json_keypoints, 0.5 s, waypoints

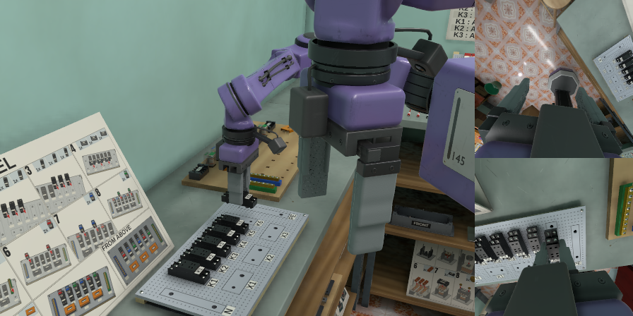R 476 -272 77, 0 0 -100, -64 -76 0, 22. L 541 249 330, 0 0 -100, 0 -100 0, 94. Camera 743 604 549, -26 -88 -39, -96 28 1
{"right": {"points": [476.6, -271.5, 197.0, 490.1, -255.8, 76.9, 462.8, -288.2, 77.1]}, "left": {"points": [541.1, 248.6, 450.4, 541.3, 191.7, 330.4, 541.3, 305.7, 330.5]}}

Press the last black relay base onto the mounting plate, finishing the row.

{"right": {"points": [477.0, -271.2, 175.5, 483.2, -264.2, 55.4, 470.4, -279.5, 55.5]}, "left": {"points": [541.6, 249.2, 450.1, 541.7, 192.2, 330.1, 541.6, 306.2, 330.1]}}
